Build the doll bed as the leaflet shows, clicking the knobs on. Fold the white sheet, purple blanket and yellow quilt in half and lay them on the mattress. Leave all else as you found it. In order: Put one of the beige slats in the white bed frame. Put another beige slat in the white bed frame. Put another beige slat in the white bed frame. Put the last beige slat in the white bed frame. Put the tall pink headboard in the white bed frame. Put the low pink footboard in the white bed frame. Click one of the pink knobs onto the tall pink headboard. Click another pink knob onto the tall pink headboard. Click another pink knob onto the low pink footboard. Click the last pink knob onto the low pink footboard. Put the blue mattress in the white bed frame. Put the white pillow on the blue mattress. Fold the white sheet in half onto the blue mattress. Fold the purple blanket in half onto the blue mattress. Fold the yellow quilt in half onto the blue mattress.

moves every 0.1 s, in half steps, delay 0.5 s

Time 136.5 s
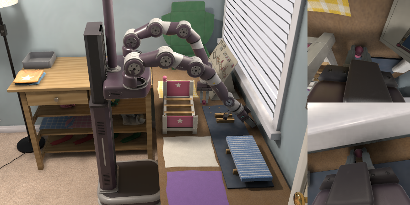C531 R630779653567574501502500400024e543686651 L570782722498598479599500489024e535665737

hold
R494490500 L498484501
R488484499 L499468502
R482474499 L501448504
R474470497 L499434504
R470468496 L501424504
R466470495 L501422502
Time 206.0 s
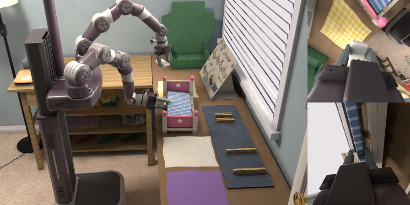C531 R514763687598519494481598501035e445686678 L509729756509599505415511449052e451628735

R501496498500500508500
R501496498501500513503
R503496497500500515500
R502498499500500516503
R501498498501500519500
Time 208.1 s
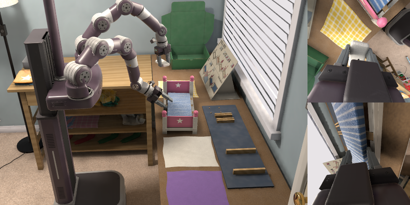C531 R513762687580560495440580503047e449663673 L509729756509599505415511449052e451628735

hold
R497498497
hold
hold
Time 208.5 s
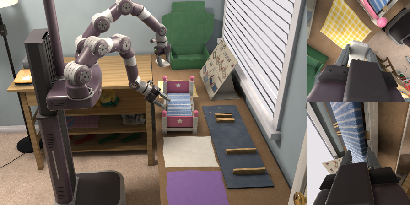C531 R510762687579562496439579503047e448661674 L509729756509599505415511449052e451628735

hold
Re508498508 Le500502500
hold
Re513494514 Le502504501
hold
Re511496513 Le502504501
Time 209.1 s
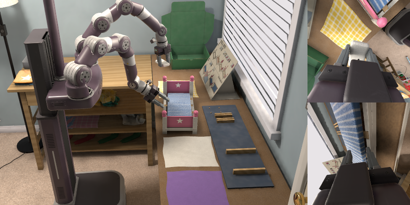C531 R509761687579561496439579503044e447661674 L509729756509599505415511449052e451628735

hold
R496494499500498500500
R492482500500494500500 L499498498500498500500
R487468501500486500500 L499496498500496500500
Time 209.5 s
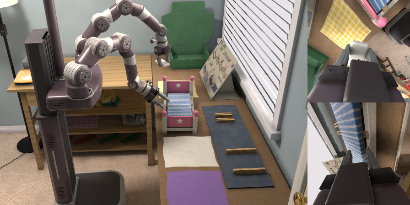C531 R509761687579561496439579503044e449660676 L509729756509599505415511449052e451629735

R481454501500478500500 L497496497501494498500
R482448497500472500500 L499498498502492499500
R489450493500468500500 L499498498502490501500
R497456489498468501500 L499496496502490501500
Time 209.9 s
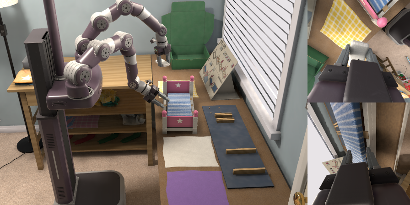C531 R509761687579562496438579503044e451659678 L509729756509599505415511449052e451629735

R503460488497468503500 L499498496501490498500
R504462485497466503500 L499498498501492498500
R502464484498466501500 L499498498500492500500
R503466482496468501500 L499496498502490501500
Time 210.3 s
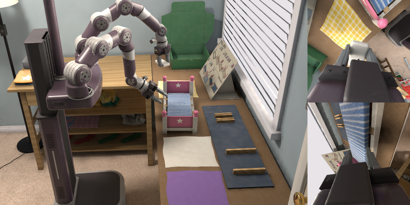C531 R505752687578562508439579493044e449649673 L509729755510599506417511445052e451629734

R505470481492470500500 L499498498502490501500
R506478477486474498500 L497498497501492498500
R507484473478478496500 L499498498501492498500
R505488472475480493500 L499496498502490501500
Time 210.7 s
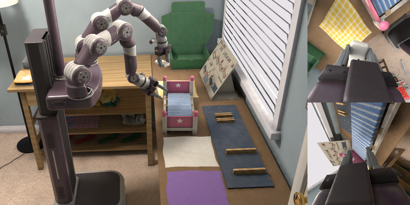C531 R505743685573563526441577476044e452639663 L509729755509599507421512439052e451629734

R505488472475482493500 L499498498502490501500
R508490471475482493500 L499498498500490500500
R508488471475482493500 L499498498501492498500
R506488471473482493500 L499498498501492498500
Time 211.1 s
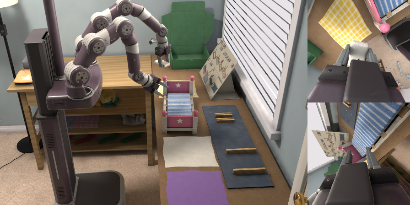C531 R506737681566565537449575459044e454633652 L509729755509599509426512434052e451629733

R506488471472482495500 L497498497502490501500
R506488471474482495500 L497496497502490501500
R506488469475482493500 L499496498500490500500
R506490471473482493500 L499498498500490500500
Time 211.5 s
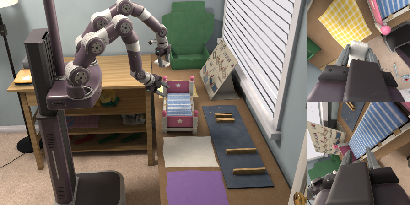C531 R508735675564569534460567438044e454629648 L509729755508599510431513429052e451629733

R508490471473482493500 L499498498501492498500
R506492471474480495500 L499498498502492499500
R502496471476480498500 L499498498502490501500
R502498469477478500500 L499498498500490500500
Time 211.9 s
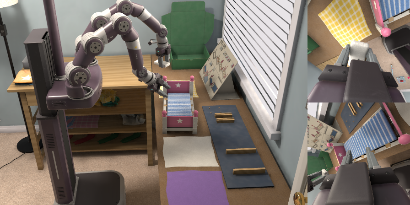C531 R510733669563573529473555421044e453626644 L509729755508599511436514424052e451629732

R502500469477478502500 L499498498501490498500
R502500469477480502500 L499498498501492498500
R502500471477478502500 L499496498502492501500
R500500469475478501500 L499496498502490501500
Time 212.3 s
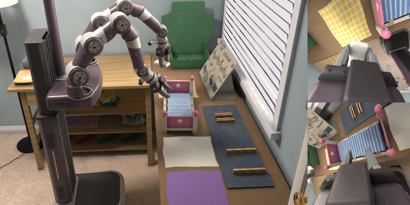C531 R511731663562575523488538408044e452624641 L509729754508599512442514420052e452629732

R500498469475478500500 L499498498501490498500
R502498469477478500500 L499498498501490498500
R502500469477478502500 L499498498500492500500
R502500469477478502500 L499498498500492500500
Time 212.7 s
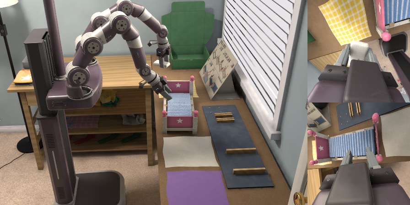C531 R512732656558579520504521402044e452622637 L509729754507599513448515416052e452629732

R500502469478478504500 L498498499502490501500
R498502470479476507500 L496498499502490501500
R498502470481474507500 L497498497501490498500
R500502471481474507500 L499498498501490498500
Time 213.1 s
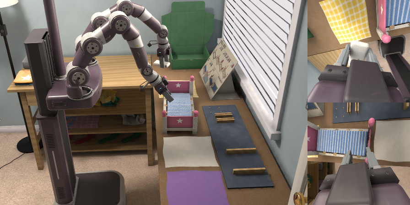C531 R513732650554583515522504402044e452621634 L509729754507599514455516412052e452629731

R498502468481474507500 L499498498500492500500
R497502472481476507500 L499498498500492500500
R499502475484480506500 L498498499502492501500
R500502475486482505500 L498498499502494501500
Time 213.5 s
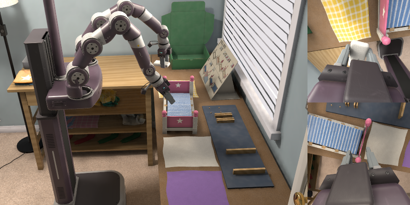C531 R513732643548587510539489409044e453621632 L509729754505599515461516409052e452630731

R499504473486480507500 L499498498501492498500
R497506474487476509500 L499498498501492498500
R497510474489474511500 L497498497500492500500
R497514472492472514500 L498498499500490500500
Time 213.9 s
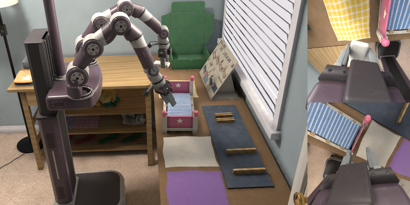C531 R513733637542591507557480420044e454621629 L509729753505599516467516407052e453630730

R497514474492470514500 L498498499502490501500
R495514474489470511500 L499498498502490501500
R495516474489472511500 L499498498501492498500
R495518474489472511500 L499498498501492498500
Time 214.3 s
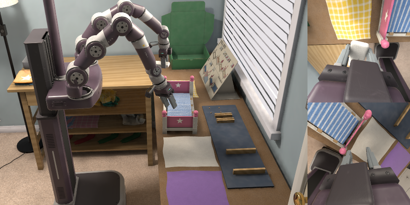C531 R512735632537593503570474433044e456621627 L510729753504598517473517405052e453630730

R494522476491472512500 L496498499500490500500
R493530479494472515500 L498498499500490500500
R493536481496472515500 L499498498500490500500
R493538481496472515500 L499498498502490501500
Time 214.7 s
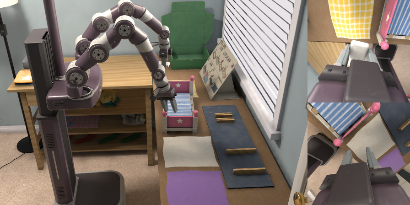C531 R512738627526597503585479452044e459624624 L510729753503598518480518404052e453630730

R492536483496474514500 L498498499502492499500
R493534486496476514500 L498498499501492498500
R495526488497480510500 L496496499500494500500
R496516493498488506500 L498496499500496500500
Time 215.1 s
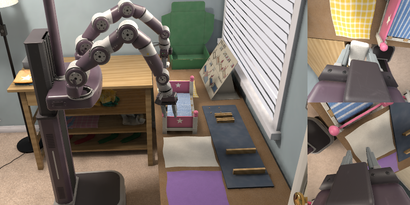C531 R511743622515599501595486473044e463629621 L509729753502598518487518403052e454631729

R497508495499494504500 L498498499
hold
hold
R498498499501500498500
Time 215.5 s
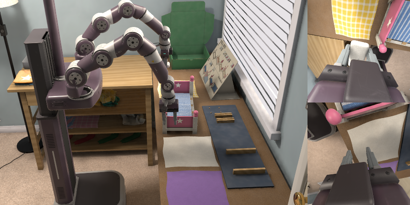C531 R510752618503600501600497493044e469637619 L510729752501598519494519402052e454631729

hold
hold
hold
hold
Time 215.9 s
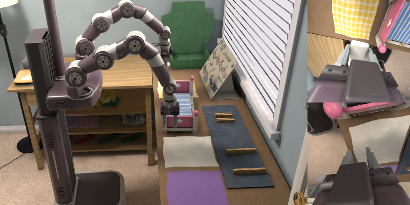C531 R510754617499600500600501499044e470640619 L510729752501598519495519402052e454631729

R498498501
hold
R498498501
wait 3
B503494500
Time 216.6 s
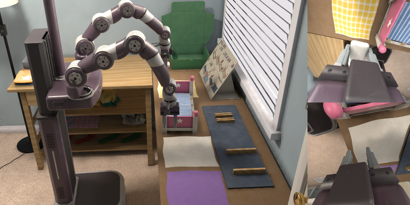C531 R510754617500600501600500499044e470640619 L510729752501598519495519402052e454631729

B509482500
B516469500
B522459500
B525452499
B527449499
R496496501 B525452500
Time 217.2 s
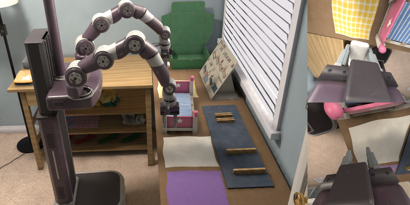C531 R510754617500600500600500499044e471640618 L510729752501598519495519402052e455631728

B523457500
B518467499
B511479499
hold
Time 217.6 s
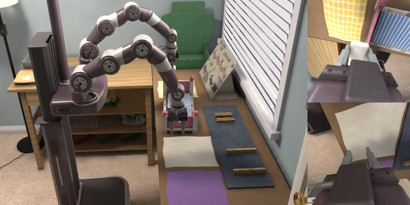C531 R520755600500600500600500499044e481640601 L521729735501598519495519402052e465631711

hold
hold
hold
hold
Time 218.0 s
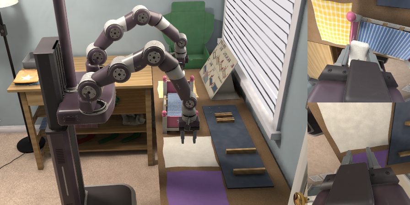C531 R531755581500600501600500499044e492639584 L532729717501598519495519402052e476631694

hold
hold
hold
hold
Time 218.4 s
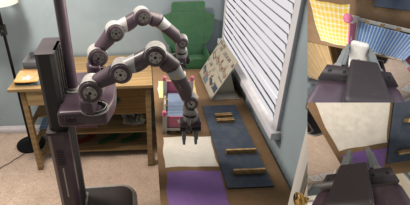C531 R531754581500600500600500499044e493639582 L532729716501598519495519402052e477631692

hold
L500510500
L500522500
L502536501
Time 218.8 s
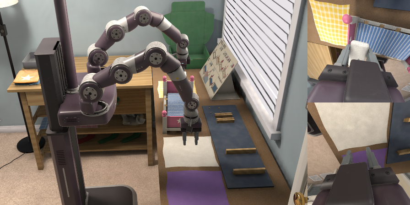C531 R532754580500600501600500499044e493640582 L533729715501598519495519402052e477631692

L503548503
L503556503
L503560503
L503560503501498498500
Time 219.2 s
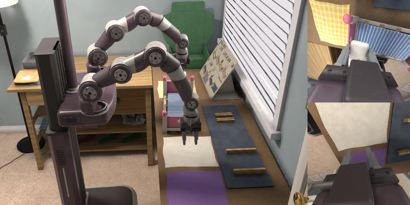C531 R532754580500600501600500499044e493640582 L533730715501598519495519402052e477632692

L501560504
L498554506
L498546506
L497532503
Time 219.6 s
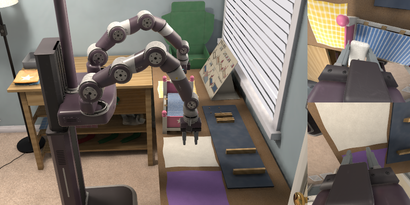C531 R532754580500600500600500499044e493639582 L534740716500598519495519402052e481638693

L497518503
hold
L498500499
hold
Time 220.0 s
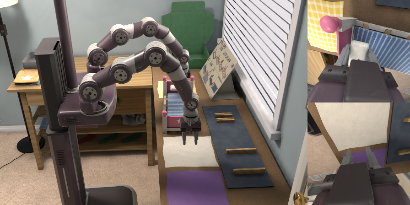C531 R532754580500600501600500499044e493639582 L534754717501598519496519402052e486648695

hold
hold
L498502501
L498506501
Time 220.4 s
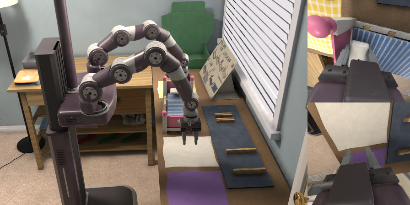C531 R532754580500600500600500499044e493639582 L534759718501598519496519402052e487651695

L498508501
L498506499
L498504499
L498502499
L498502499
L498504499
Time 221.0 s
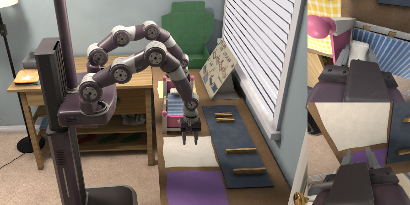C531 R532754580500600501600500499044e493639582 L534760718501598519496519402052e487652696

L498504499
L498504499
L498502499
L498502499
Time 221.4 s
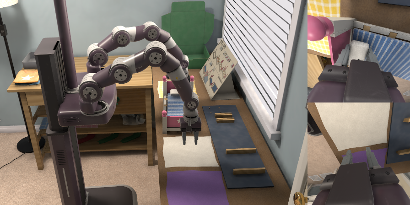C531 R532754580500600500600500499044e493639582 L534761718501598519496519402052e487653696

L498504499
L498504499
L498498499
hold
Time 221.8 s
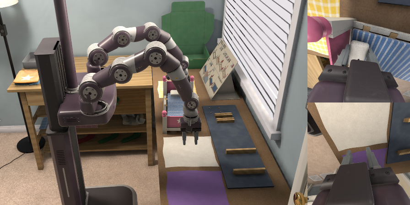C531 R532754580500600500600500499044e493639582 L534763718501598519496519402052e488654696

hold
hold
hold
hold
